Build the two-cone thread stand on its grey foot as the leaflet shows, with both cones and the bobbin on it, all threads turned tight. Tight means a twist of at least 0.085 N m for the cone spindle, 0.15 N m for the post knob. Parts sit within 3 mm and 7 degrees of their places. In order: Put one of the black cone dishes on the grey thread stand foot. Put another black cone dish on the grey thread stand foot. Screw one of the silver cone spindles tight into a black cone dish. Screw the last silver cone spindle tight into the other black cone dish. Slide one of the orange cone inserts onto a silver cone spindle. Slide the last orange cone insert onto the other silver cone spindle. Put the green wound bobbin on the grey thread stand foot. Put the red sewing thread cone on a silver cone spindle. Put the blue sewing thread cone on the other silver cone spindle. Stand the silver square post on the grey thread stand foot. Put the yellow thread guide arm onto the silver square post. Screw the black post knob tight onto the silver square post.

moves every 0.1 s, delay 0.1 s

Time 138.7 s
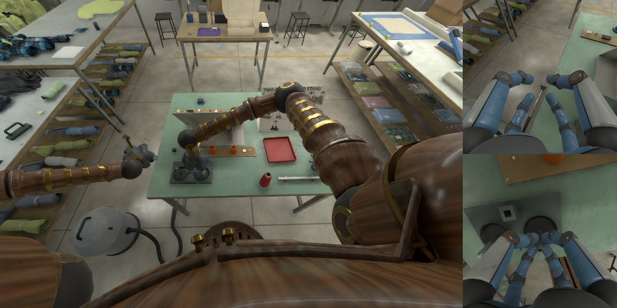C559 R459697345500600500573500432012t500484679i517500680m500516680r484500679e554588366 L379683368466562571545445570045t500532679i532500679m500468679r468500679e336578266 E489558

R501499499500483500500t500502499i497500498m500497498r502500499
Rt500507496i489500494m500490494r509500495
Rt500513494i481499490m500484490r515501491
hold
Rt500510494m501484491
R501498499500503500500
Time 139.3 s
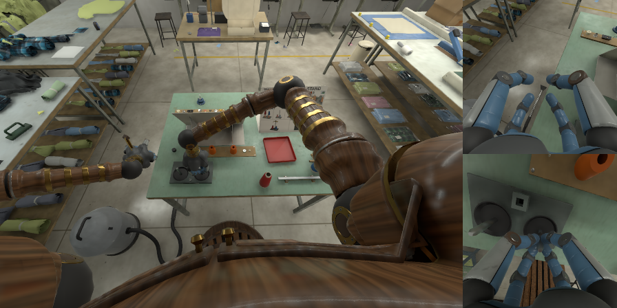C559 R459697345500600500587500451008t500486679i515501679m499514679r487500679e554587366 L379683368466562571545445570045t500532679i532500679m500468679r468500679e336578266 E489558

R501499499500521500500
R501499499500539500500e504513497
R501498499500547500500t500511494i481499489m500482489r516500490
R501498499500548500500t500513493i479500488m500481488r518500489
R501499499500548500500t500515492i477500486m500479487r520500487e506518495
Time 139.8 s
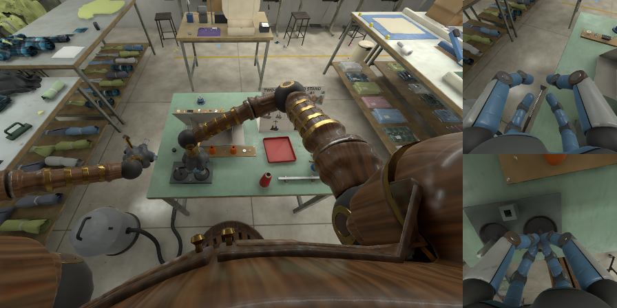C559 R459697345500600500553500415008t500485679i515500679m500513679r487500679e556592365 L379683368466562571545445570045t500532679i532500679m500468679r468500679e336578266 E489558

R501499499500548500500
R502498499500547500500
R502498498500547500500e504519493
R502498498500548500500
R502498498500548500500
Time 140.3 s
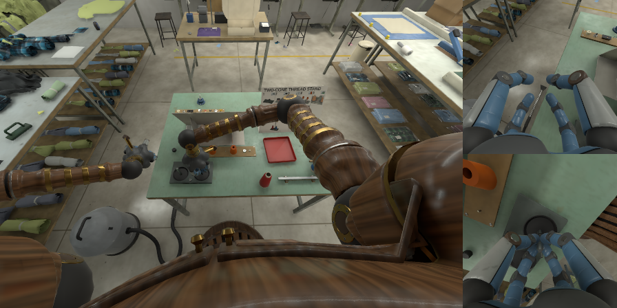C559 R459697345500600500454500411007t500486679i515500679m500513679r487500679e561606360 L379683368466562571545445570045t500532679i532500679m500468679r468500679e336578266 E489558

R502498498500548499500e502521491
R502498498500549499500
R501498497500549500500
R501498497500549500500e501523487
R501498497500550500500
